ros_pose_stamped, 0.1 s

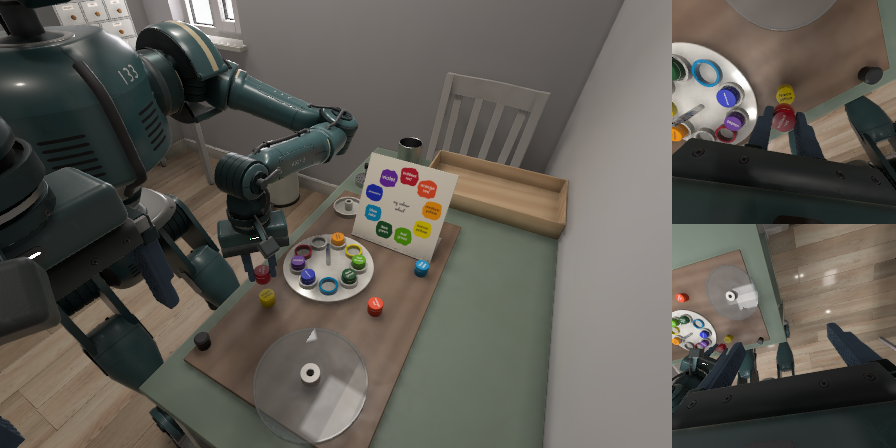R 438 -220 338, 0 0 -100, 0 -100 0, 110. L 323 57 90, 1 0 -100, -70 -72 0, 28. Base. Camera 653 -244 566, -38 67 -64, 87 49 0
right_pose: {position: {x: 0.4384, y: -0.2205, z: 0.3383}, orientation: {x: -1.000, y: 0.000, z: 0.000, w: 0.001}}
right_gripper: {position: 0.1100}
left_pose: {position: {x: 0.3232, y: 0.0571, z: 0.0897}, orientation: {x: -0.927, y: 0.376, z: -0.004, w: 0.000}}
left_gripper: {position: 0.0284}
base: {forward: 0.0000, left: 0.0000, turn_left: 0.000}

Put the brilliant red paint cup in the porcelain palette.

right_pose: {position: {x: 0.4383, y: -0.2205, z: 0.3380}, orientation: {x: -1.000, y: 0.000, z: 0.000, w: 0.000}}
left_pose: {position: {x: 0.3240, y: 0.1114, z: 0.0933}, orientation: {x: -0.920, y: 0.392, z: 0.000, w: 0.002}}
left_gripper: {position: 0.0255}
base: {forward: -0.0001, left: 0.0000, turn_left: 0.000}
